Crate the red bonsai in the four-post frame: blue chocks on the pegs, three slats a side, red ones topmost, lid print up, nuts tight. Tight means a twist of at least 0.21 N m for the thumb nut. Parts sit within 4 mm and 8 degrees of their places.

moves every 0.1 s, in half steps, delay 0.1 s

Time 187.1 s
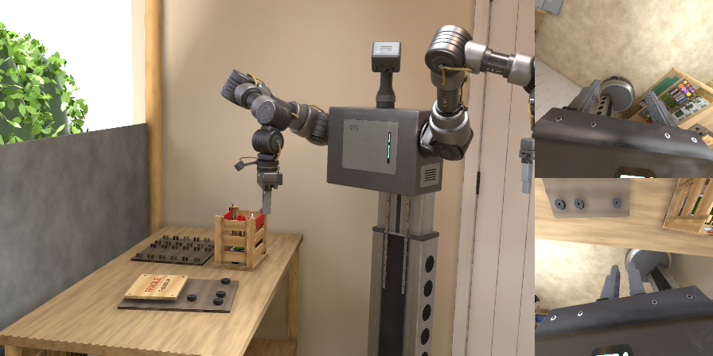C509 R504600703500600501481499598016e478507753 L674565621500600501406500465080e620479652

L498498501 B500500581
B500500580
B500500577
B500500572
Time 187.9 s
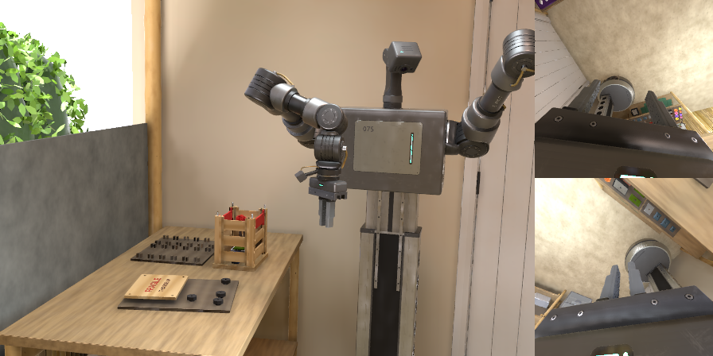C509 R546600665499600501440499580016e501507699 L735565665500600501430500428080e673479669

R499500503 B500500537
B500500528
R496500501 L497498499 B500500518
L495498498 B500500509
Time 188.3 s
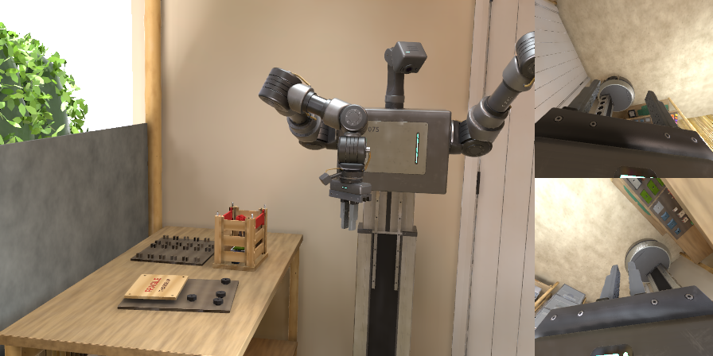C509 R560600658499600501431499572016e511507686 L747565681500600501440500420080e686479678

R496500500500502500500 B503500502
B509500499
B516500499
L500502494 B524500500
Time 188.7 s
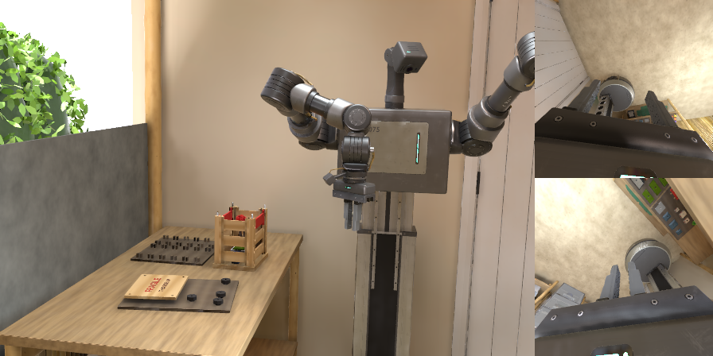C509 R560600656499600500431499572016e511507683 L747565680500600500440500420080e685479675

B532500500
B539500500
B545500500
B551500501
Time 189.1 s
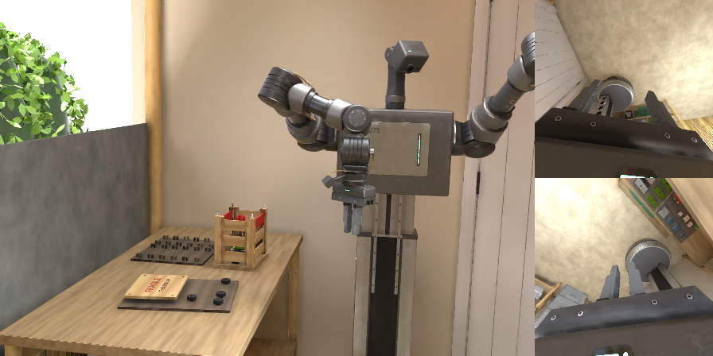C509 R558600642499600501431499572016e508507667 L745565665500600500441500420080e683479659

B556500501
B560500501
B564500501
B568500501
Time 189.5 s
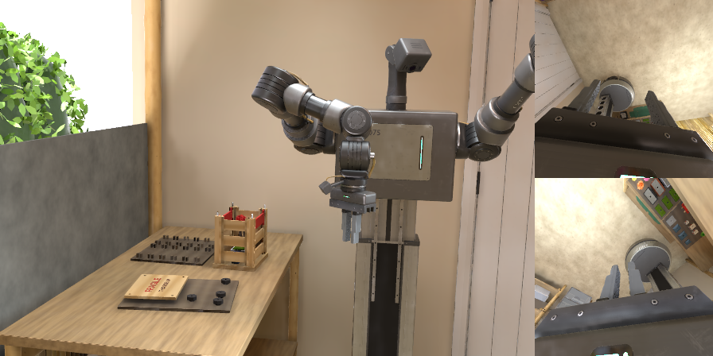C509 R554600621499600501431499572016e506507648 L742565645500600501441500419080e680479641

B571500501
B573500501
B574500501
B572500501
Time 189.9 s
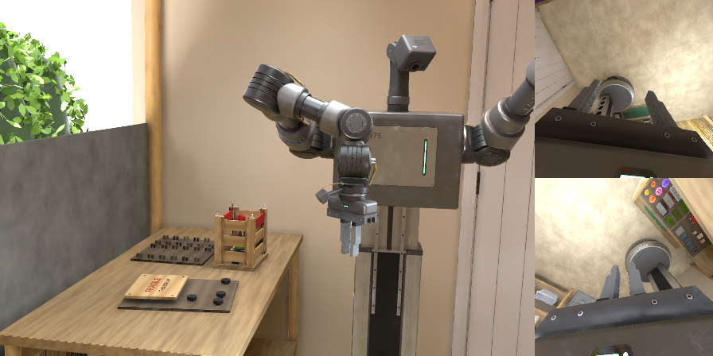C509 R549600587499600501431499572016e500507610 L737565611500600501441500419080e674479604

B571500501
B570500501
B569500501
B565500500
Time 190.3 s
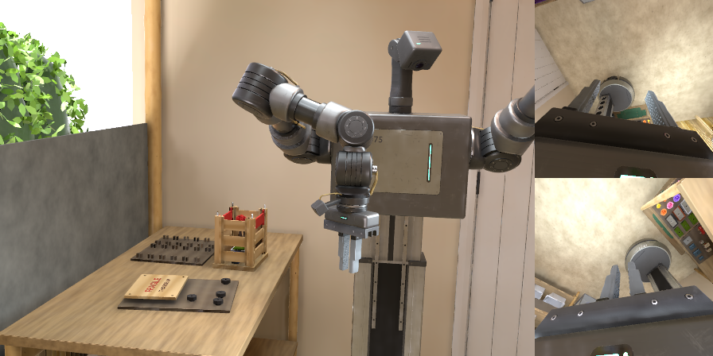C509 R545600556499600501430499572016e495507580 L732565582500600501441500419080e670479574

B560500500
B557500501
B551500501
B545500501
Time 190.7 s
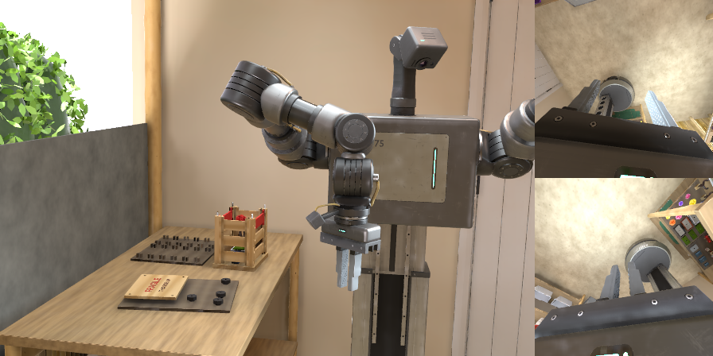C509 R541600533499600501430499572016e493507561 L729565559500600501441501419080e667479555

B538500500
B532500500
B525500500
B517500500
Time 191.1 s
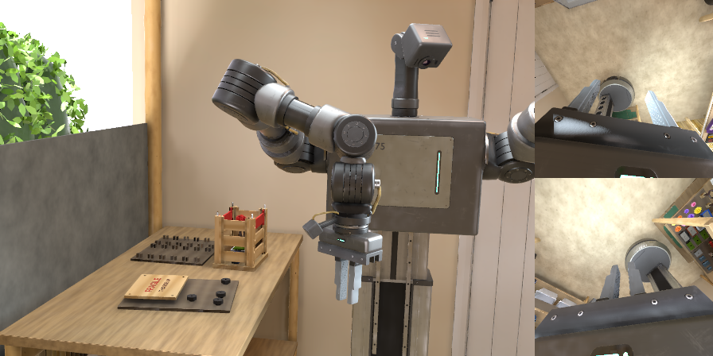C509 R539600515499600501430499572016e490507542 L726565540500600501441501419080e664479536

B509500500
B503500499
B500500495
B500500489
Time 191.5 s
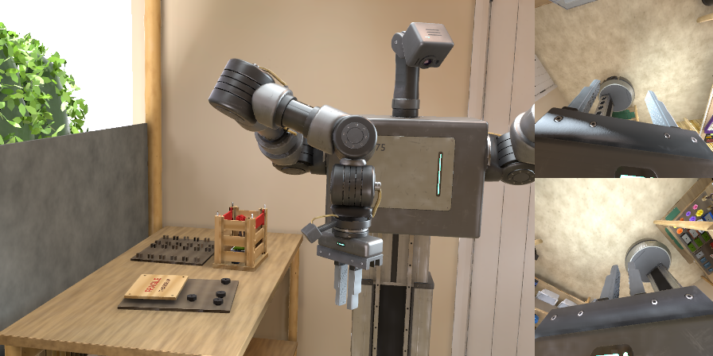C509 R538600512499600501430499572016e489507539 L726565537500600501441501419080e664479534

B500500482
B500500477
R496502500 L497500497 B500500471
B500500465
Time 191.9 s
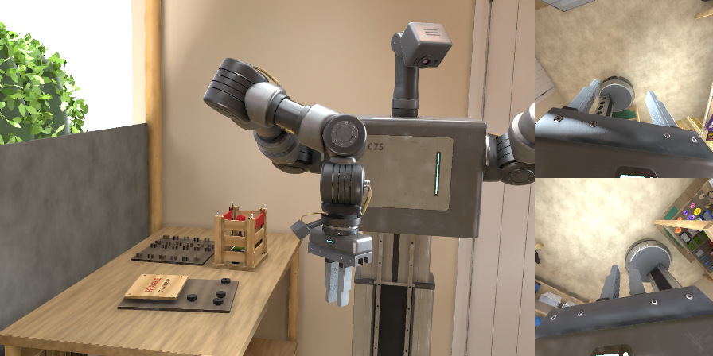C509 R532600515499600501434499576016e483507546 L720565530500600501437500422080e657479529

L498498501 B500500459
B500500455
B500500449
L497500499 B500500445
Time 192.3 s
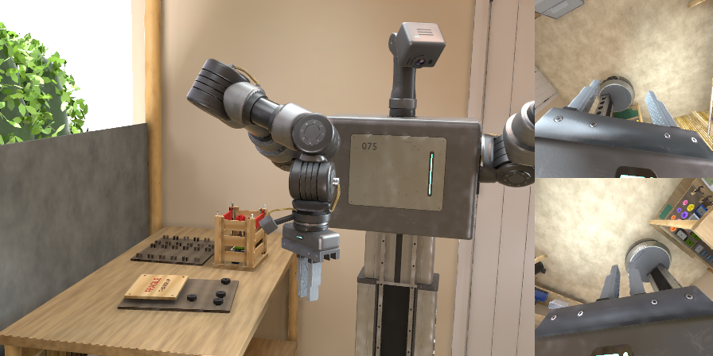C509 R518600523499600501444499583016e473507561 L706565513500600501428500431080e643479520

R498500501 B500500440
B500500436
B500500431
B500500427
